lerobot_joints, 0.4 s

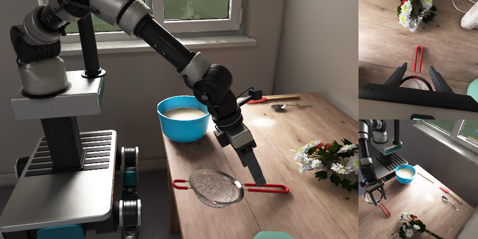R joints -37 57 23 75 -6 30 -43, 412 582 86, 2 43 -90, 100 6 5, 76. Torso joints 184. Camera 988 308 579, -87 12 -48, 15 99 -1
{"j1.pos": -36.7, "j2.pos": 57.2, "j3.pos": 22.8, "j4.pos": 75.4, "j5.pos": -5.5, "j6.pos": 30.0, "j7.pos": -43.3, "grip.pos": 59, "t1.pos": 183.8}

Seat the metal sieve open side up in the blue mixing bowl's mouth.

{"j1.pos": -37.5, "j2.pos": 59.8, "j3.pos": 22.4, "j4.pos": 73.5, "j5.pos": -5.8, "j6.pos": 29.4, "j7.pos": -43.3, "grip.pos": 59, "t1.pos": 183.7}
